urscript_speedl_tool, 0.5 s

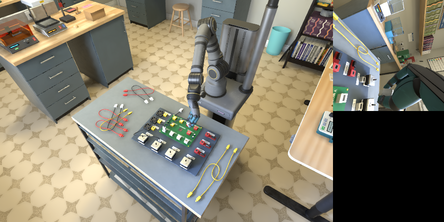R 72 752 607, -40 87 -29, 26 -20 -94, 6, tips 12 26 104, 13 53 105, 6 37 54. Base. Camera 1758, -4 73 68, 100 5 0

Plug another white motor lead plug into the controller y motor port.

speedl(in_tool([-0.004, -0.002, -0.031, 0.09, 0.20, 0.68]), a=5)
rq_move(255)
set_thumb([0.000, 0.000, 0.000])
set_index([0.000, 0.000, 0.000])
set_middle([0.000, 0.000, 0.000])
set_base([0.000, 0.000, 0.000])
